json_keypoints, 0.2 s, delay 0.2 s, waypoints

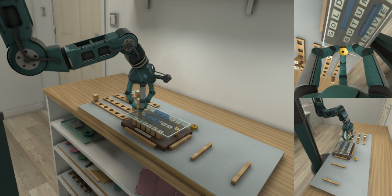R 296 -331 87, 0 0 -100, -71 70 0, 21, tips 0 -19 152, 17 10 152, -16 9 153. Base. Camera -396 -437 402, 92 11 -37, 14 -99 6
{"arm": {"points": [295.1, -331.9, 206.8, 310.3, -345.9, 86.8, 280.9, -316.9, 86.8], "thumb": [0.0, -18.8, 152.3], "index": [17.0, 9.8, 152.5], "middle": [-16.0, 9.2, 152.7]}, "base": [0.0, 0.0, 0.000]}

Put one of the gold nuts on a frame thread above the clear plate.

{"arm": {"points": [295.5, -331.6, 207.0, 316.4, -339.6, 86.9, 273.4, -322.4, 87.2], "thumb": [0.0, -21.1, 152.4], "index": [18.4, 11.1, 152.8], "middle": [-18.8, 10.7, 153.2]}, "base": [0.0, 0.0, 0.001]}
